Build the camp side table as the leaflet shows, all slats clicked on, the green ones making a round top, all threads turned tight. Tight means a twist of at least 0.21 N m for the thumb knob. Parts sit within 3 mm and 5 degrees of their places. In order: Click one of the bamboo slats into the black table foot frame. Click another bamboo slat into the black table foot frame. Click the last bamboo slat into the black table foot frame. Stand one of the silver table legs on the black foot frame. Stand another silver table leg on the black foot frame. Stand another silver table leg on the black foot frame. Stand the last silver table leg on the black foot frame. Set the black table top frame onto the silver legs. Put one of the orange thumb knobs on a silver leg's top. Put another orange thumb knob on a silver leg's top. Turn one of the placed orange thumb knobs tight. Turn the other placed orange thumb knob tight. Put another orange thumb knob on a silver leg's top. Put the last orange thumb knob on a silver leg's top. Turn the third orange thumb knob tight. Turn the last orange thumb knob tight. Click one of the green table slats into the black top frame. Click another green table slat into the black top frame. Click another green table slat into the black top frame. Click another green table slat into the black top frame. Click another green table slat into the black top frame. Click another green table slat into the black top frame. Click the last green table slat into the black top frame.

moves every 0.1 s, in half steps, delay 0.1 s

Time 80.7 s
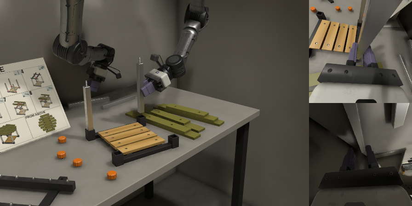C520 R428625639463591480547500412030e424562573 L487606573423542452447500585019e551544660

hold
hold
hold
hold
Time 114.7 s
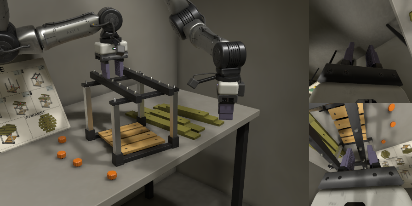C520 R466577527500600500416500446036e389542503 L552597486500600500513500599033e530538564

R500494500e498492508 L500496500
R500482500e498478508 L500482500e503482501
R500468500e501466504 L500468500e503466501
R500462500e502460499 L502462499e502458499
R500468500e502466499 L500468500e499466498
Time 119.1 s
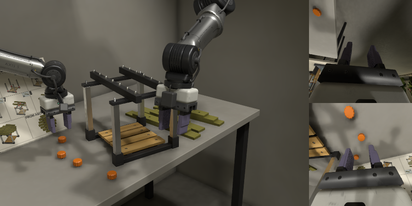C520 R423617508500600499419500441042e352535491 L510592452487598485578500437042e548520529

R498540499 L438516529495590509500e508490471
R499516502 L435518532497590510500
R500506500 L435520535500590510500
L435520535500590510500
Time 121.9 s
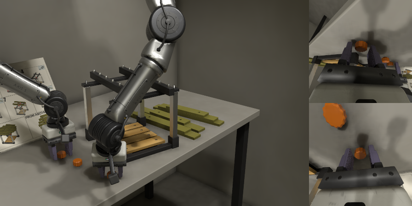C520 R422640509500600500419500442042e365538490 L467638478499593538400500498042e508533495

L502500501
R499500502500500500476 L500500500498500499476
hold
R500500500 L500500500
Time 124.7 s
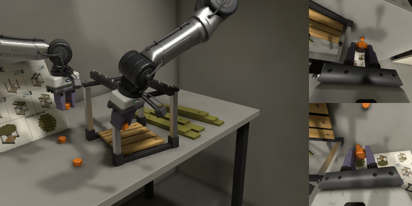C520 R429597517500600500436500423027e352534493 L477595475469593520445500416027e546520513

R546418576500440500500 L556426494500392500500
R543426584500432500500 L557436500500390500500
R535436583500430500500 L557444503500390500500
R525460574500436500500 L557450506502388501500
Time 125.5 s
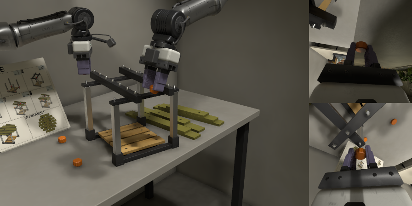C520 R441578543500600500506500400027e372538499 L500571477478593470582501443027e557508553

R500510500 L550476530501388498500
R500506500 L548480536501388498500
L544484541501388498500
R500502500 L540488548501388498500
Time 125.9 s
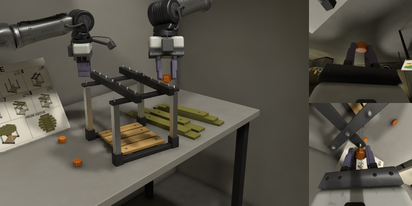C520 R441580543500600500506500400027e372538499 L510566483505593464598502518027e550508568

R500502500 L537492553501388498500
L530494558501388498500e432526542
L525498561501388498500e427528539
L521502566501388498500
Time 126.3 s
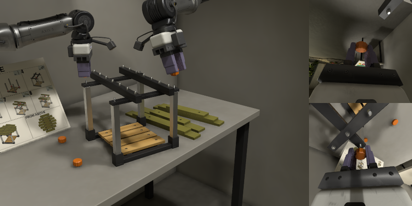C520 R441580543500600500506500400027e372538499 L517564493527593476565501576027e538512578

L516506569503388500500
L510508570503388500500
L504512571503388500500e396528526
L499516571501390498500e394522522
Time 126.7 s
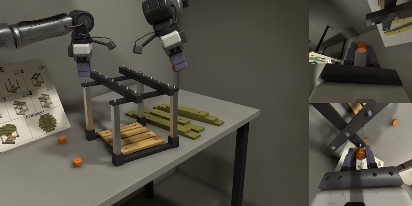C520 R441580543500600500506500400027e372538499 L521565508536593506482501598026e520518585

L496520571501390498500e386520516
L488524568502388501500e380522505
Re496498507 L486530561502390501500e380522490
L485538547502398501500e387524475
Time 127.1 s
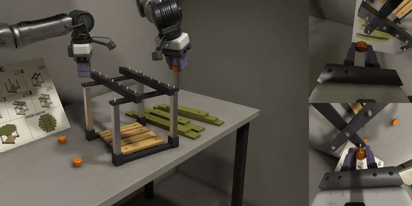C520 R440580543500600500506500400027e372538499 L520568521524593527424501565026e497522589

L486544533502410501500e405524464
L489538514502442501500
L495526503500472500500
L497514500500492500500
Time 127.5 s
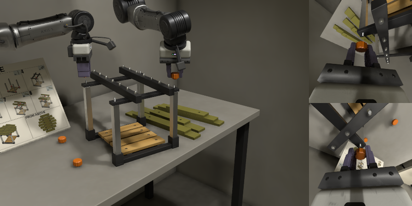C520 R440580543500600500506500400027e371538500 L518576528503593537400500507026e479526583

L499510502
hold
L500504500
hold
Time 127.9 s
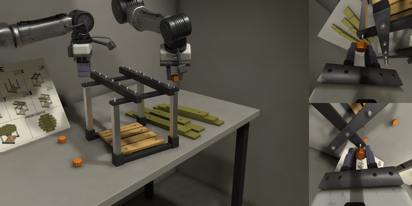C520 R441580543500600500506500400027e371538500 L518578528502593537400500505026e478527582

hold
hold
R500506500 L499508502
R502514501 L497514503
R503522500 L496522505
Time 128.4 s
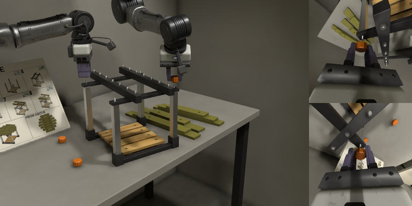C520 R440581543500600500506500400027e371538500 L517579528502593537400500505026e477527582

R503524500 L497524503
R500520500 L499520502
R500514500 L498512499
L500506500
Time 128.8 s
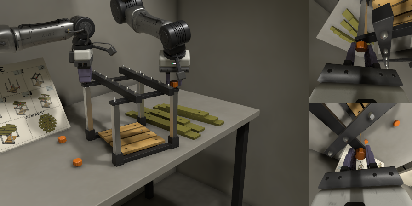C520 R441585543500600500506500400027e372538499 L517583529502593537400500505026e477527582

R500504500
hold
hold
R499504502500548500500 L498506499500500500510
R499504502500598500500 L498506499497500500509
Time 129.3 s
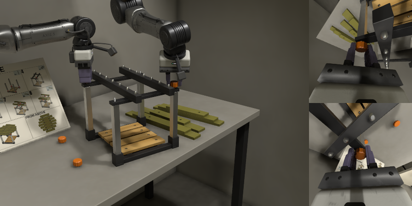C520 R441585543500600500504500400027e372538499 L517583529502593537400500505026e476527582

R499504502500626500500 L498506499489500501500
R499504502500628500500e467458582 L498508496476500501500e489482522
R500504500500628500500 L499506492463500501500e483472533
R499504502500628500500 L500504490455500502500
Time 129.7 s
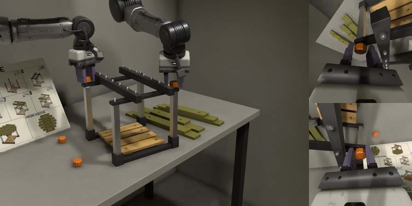C520 R441585543500600500435500424027e366532512 L517584528501595530400499505036e475526584

R500504500500628500500 L500504490459500503500
R500504500500628500500 L500502490467500502483
R500502500500628500500 L502500494482500500500
R500502500500628500500 L500500497493508499500
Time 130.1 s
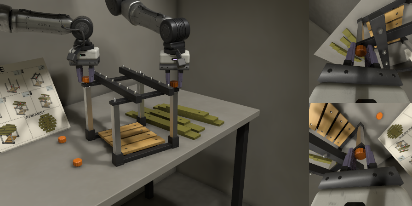C520 R441585543500600500401500514027e363522527 L517585526500600501400500505027e471520590

R498502499500626500500 L501500498498550499500e554482531
R501502498499628502500 L501500498498596499500
R501502498499626502500 L503502503499620502500e633458552
R500502500499624502500e518462538 L502502501500622500500
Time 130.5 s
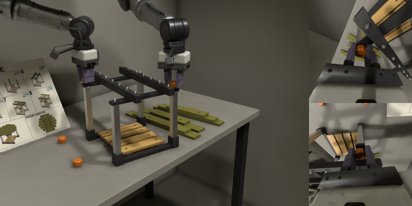C520 R442585543500600500449500586027e365510541 L517585526500600500412500547026e481516596

R498502499500620500500e506486515 L500502500498622499500
R498502499500620500500e500498503 L498502499498622499500
R498502499500620500500e500504497 L501502498500622500500
R498502499500620500500e500502497 L501502498500622500500
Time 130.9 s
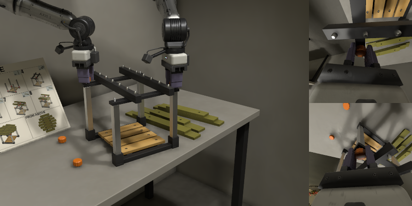C520 R441585543500600500531500595027e367505546 L517585526500600500478500597026e508508601

R498502499500620500500e502498501 L501502498499622502500
R498502499500622500500e501502498 L500502500499622502500
R498502499500622500500e501502498 L500502500500620500500
R498502499500620500500e502498501 L500502500500620500500
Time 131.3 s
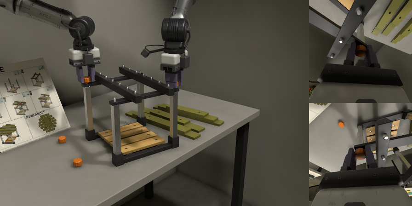C520 R441585543500600500592500539027e367505546 L517585526500600500559500581026e532500596

R498502499500620500500e502496504 L500502500500620500500
R498502499500620500500e502500501 L500502500500620500500
R497502500500620500500e498502499 L500502500500620500500
R497502500500620500500e500502497 L500502500500620500500
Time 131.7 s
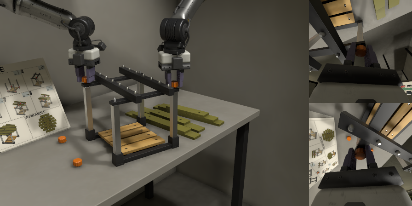C520 R441585543500600500590500457027e367505546 L517585526500600500600500508026e547494588

R499502502500620500500e500500500 L500502500500620500500
R499502502500620500500e500504497 L500502500500620500500
R499500502500608500500e503498503 L500502500500622500500
R500500500500564500500 L501502498500624500500
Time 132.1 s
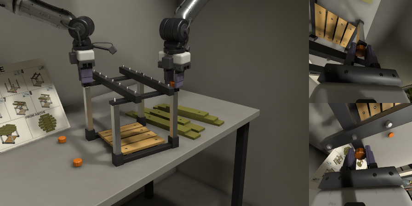C520 R441585543500600500528500404027e367505546 L517585526500600500572500431026e554491581

R500500500500524500500 L501502498500626500500
L500502500500626500500
L500502500500626500500
L500502500500626500500
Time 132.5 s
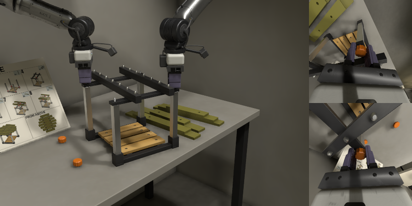C520 R441585543500600500509500400027e367504547 L517585526499600500491500400026e559489576

L501502498500626500500
L500502500500626500500
L500502500498628499500
L500502500498628499500
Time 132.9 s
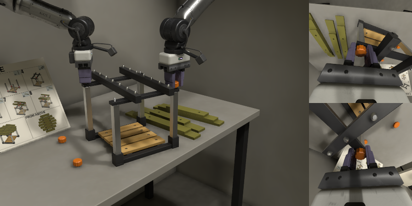C520 R441585543500600500509500400027e367504547 L517585526499600500424499435026e562488572

L501502498501626498500
L500502497501628498500
L500502497500612500500
L500502500500568500500
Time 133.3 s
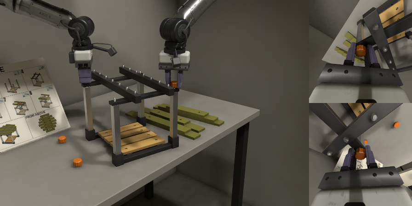C520 R441585543500600500509500400027e367504547 L517586526499600500405500530026e565487568

hold
hold
R500500500500500500510 L498502499498500499510
R500500500500500500508 L498502499500500500509
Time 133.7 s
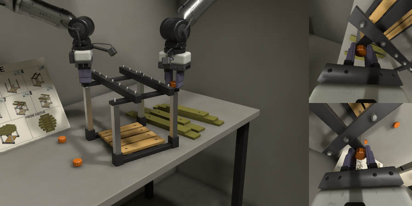C520 R441585543500600500510500400027e367504547 L517586526499600500412499548026e566487566

hold
hold
hold
hold
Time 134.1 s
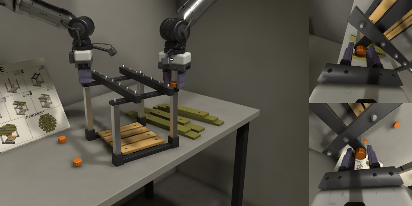C520 R441585543500600500510500400034e367504547 L517586526499600500412499548036e566487566

R500502500500498500500 L501500498498498499500
R500502500500466500500 L500500500500466500500
R500500500500420500500e483540463 L500500500500420500500
R501500498500388500500 L500500500500390500500
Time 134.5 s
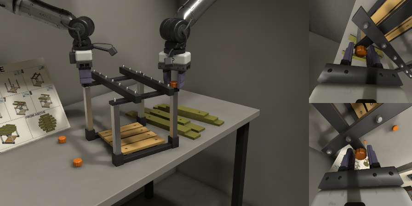C520 R441585543500600500525500403035e367505546 L517586526499600500406500534035e565487567

R500500497500378500500e482560439 L500500500500382500500
R500500500502378501500 L500500500500382500500
R498502499502378501500e492556434 L500500500500380500500
R501502498500380500500 L498500499500380500500
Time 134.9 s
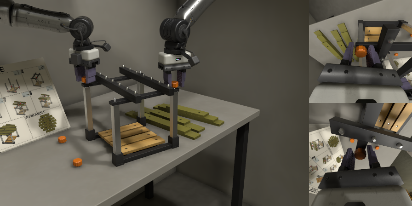C520 R441585543500600500589500455035e363516535 L517586526500600500411500454035e563488570

R501502498500380500500e503554430 L500500500500382500500
R502500501502378501500 L500500500500382500500
R501500498502378501500 L502500501500382500500
R503500500502380501500e521544427 L500500500500382500500
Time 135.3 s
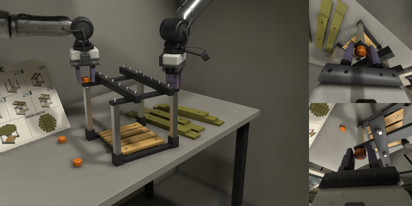C520 R441585543499600500592501538035e364527521 L517586526500600500476500403035e561489574

R502500501500380500500 L500500500500380500500
R500500500500378500500 L498500499500380500500
R500500500502378501500e537534427 L500500500500382500500
R502500501502378501500 L500502500500382500500
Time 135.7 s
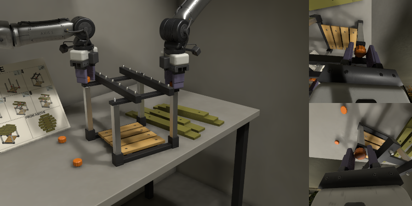C520 R441585543500600499531501595035e369535506 L517586526500600500556500417035e557491578

R503502500502378501500 L501500498500380500500
R500500503502380501500e552522429 L499500502500382500500e465514533
R500500500502380501500 L499500502500382500500
R500500500502378501500 L500500500500380500500
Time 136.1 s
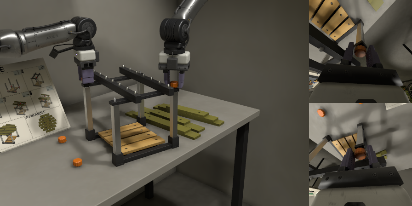C520 R441585543500600499448500586035e378540492 L517586526500600500599500487035e551493584

R502500501502378501500 L500500500500382500500
R502500501502380501500e573502439 L500500500500382500500
R500500500500380500500 L500500500500382500500
R498500499501380498500 L498500499500382500500
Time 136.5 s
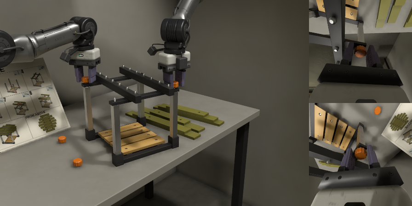C520 R441585544499600500404500527035e392542479 L517586526500600500582500557035e541496591

R499500502502380501483 L499502502500382500483
R499500502502412501500 L499502502500414500500
R500500500502458501500 L502500501500460500500
hold
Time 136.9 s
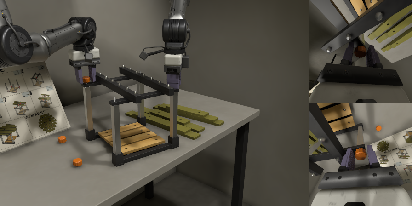C520 R441586543500600500413500451035e407540470 L517586526499600500520500598035e525502599

hold
hold
R500500500500502500500 L498500499500502500500
R502500501500536500500 L498500499500534500500
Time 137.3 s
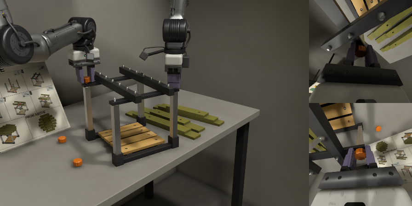C520 R441586543500600500415500447027e407540469 L517586526499600500516500599027e524502599

R502500501500582500500 L498500499498580499500
R502500501498612499500 L500500500500610500500
R500500500498620499500e427508549 L501500498500618500500
R501500498500622500500 L501500498500618500500
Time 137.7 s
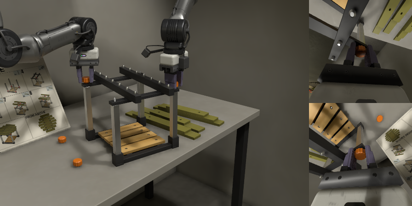C520 R441586544500600500400500502027e398542474 L517586526500600500566500575027e535499595

R501500498500622500500 L502500501499618502500
R501500498498622499500 L500500500500618500500
R500500500497622500500 L500500500500618500500
R500500500499620502500e446484567 L500500500500618500500
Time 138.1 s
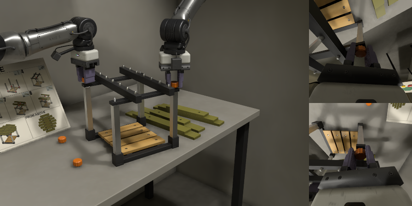C520 R441586543500600500437500578027e383542486 L517586526500600500600500501027e548494587

R501500498500622500500 L502500501500620500500
R500500497498622499500 L500500500500620500500
R498500499498620499500e457472571 L500500500500618500500
R500500500499620502500 L501500498500618500500
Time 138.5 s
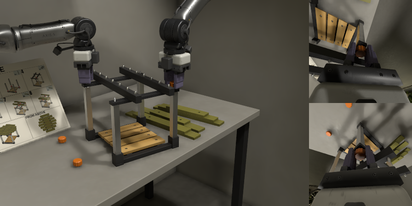C520 R441586543500600500518500598027e372537500 L517586526500600500567500426027e555491581

R500500500499622502500 L501500498500618500500
R498500499499622502500e474460569 L500500500500618500500
R497500500498622499500 L500500500500620500500
R498500499498620499500 L501500498500618500500
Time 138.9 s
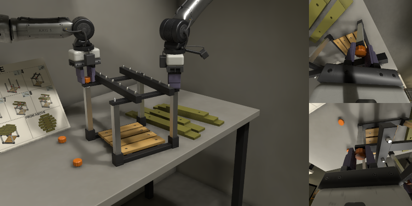C520 R441586543500600500586500550027e365530515 L517586526500600500489500401027e559490576

R499500502499620502500e492452571 L500500500500618500500
R500500500499622502500 L500500500500620500500
R500500500500622500500e502450564 L500500500500620500500
R499500502500622500500 L500500500498618499500
